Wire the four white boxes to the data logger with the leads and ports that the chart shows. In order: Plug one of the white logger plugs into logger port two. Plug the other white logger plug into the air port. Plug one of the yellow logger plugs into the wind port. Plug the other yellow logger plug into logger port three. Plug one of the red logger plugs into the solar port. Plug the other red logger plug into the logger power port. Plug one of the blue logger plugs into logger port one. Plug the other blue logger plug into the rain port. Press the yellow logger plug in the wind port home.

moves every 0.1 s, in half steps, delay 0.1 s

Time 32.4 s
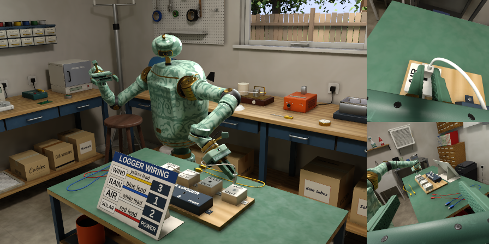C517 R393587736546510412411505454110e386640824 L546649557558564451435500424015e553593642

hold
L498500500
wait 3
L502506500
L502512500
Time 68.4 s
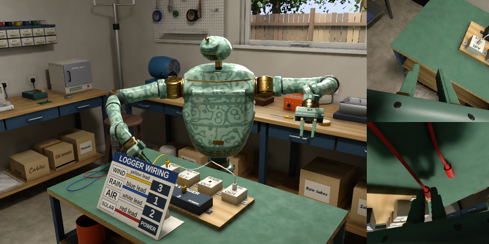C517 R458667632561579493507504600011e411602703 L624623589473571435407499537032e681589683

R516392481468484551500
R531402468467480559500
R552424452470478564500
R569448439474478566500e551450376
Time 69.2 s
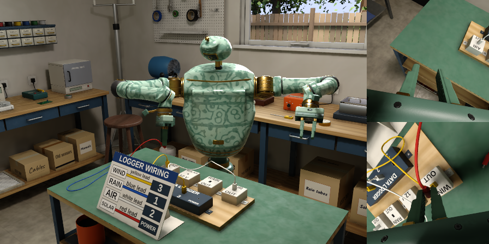C517 R478637613489593466462528588011e425584674 L624623589474571435407499537032e681589683

R589510435486482562500
R582522440487484559500
R560542456491486552500e653482445
R535558474495490541500e620500467
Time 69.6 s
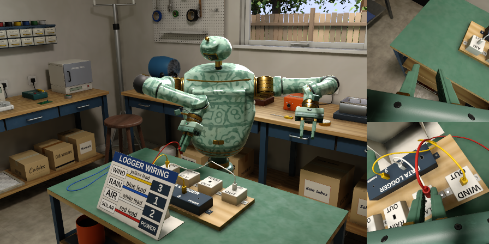C517 R496639598455577454441513580011e458575651 L624623589474571435407499537032e681589683

R516550488497494527500
R508536497501496514500
R503518500502498506500
hold
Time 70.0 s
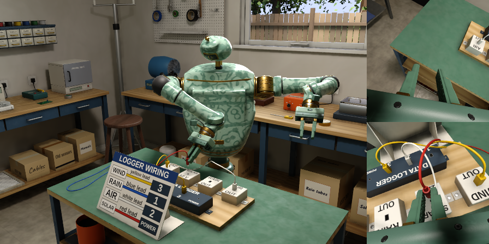C517 R501649594442564450436501577011e476577646 L624623589473571435407499537032e681588683

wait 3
R498500501
hold
R498500501
hold
hold
R500506500
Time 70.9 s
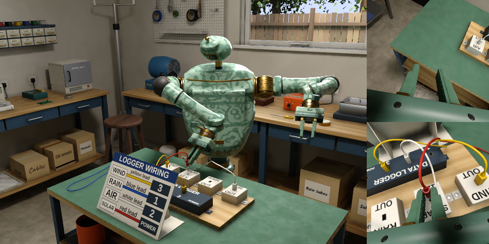C517 R501650594442564451436500577011e476577646 L624623589473571435407499537032e681588683

R502512499
R502518499
R502524499
R500524500
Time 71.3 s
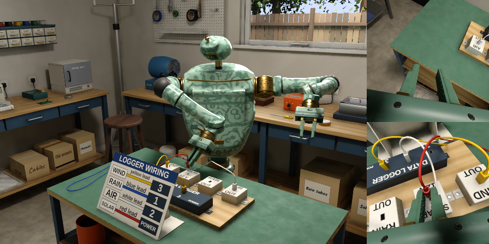C517 R501652594442564451436500577011e477579645 L624623589473571435407499537032e681588683

R500522500498498501500
R501520502
R501518502500500500500
R500518500
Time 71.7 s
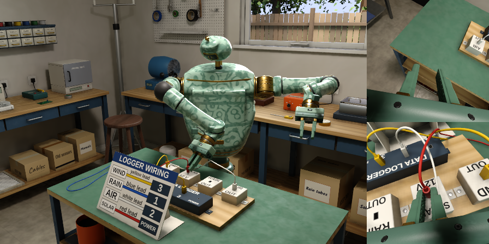C517 R501657594441564450435500576011e478583645 L624623589473571435407499537032e681588683

R500522500
R500522500
R500520500
hold
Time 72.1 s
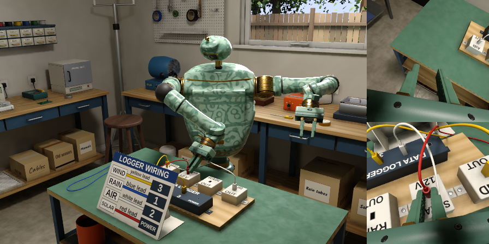C517 R501659594441563450436500577012e479584644 L624623589473571435407499537032e681588683

hold
R500510500
R500506500
R500504500
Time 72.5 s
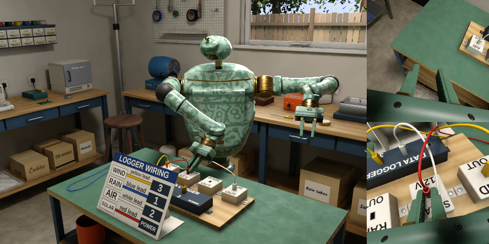C517 R501659594440563450436500577011e479584644 L624623589473571435407499537032e681588683

hold
hold
R501500502
R500498500
hold
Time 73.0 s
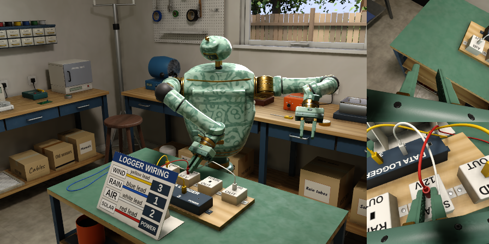C517 R501659594441563450435500576011e478584644 L624623589473571435407499537032e681589683

R501498502500500500520
hold
R500498500
R500498500
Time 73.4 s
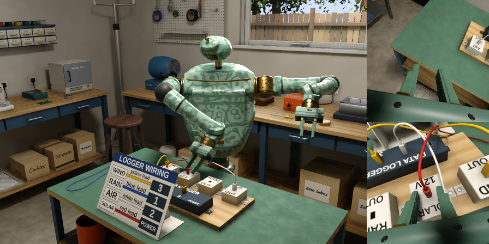C517 R502659594441564450435500576031e478584644 L624623589473571435407499537032e681589683

R501498502
R506492505
R511484512
R521470522502500499500
R529454529503500498500
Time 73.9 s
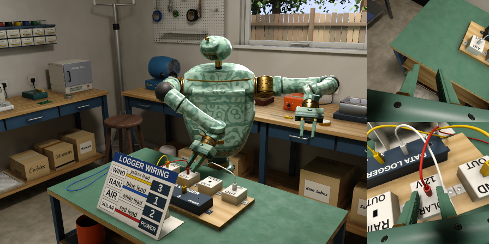C517 R503657595441564450435500576031e479583644 L624623589473571435407499537032e681588683

R519434529513498491500
R498422531524498482500
R459432545538496470500
R426452564547494463500
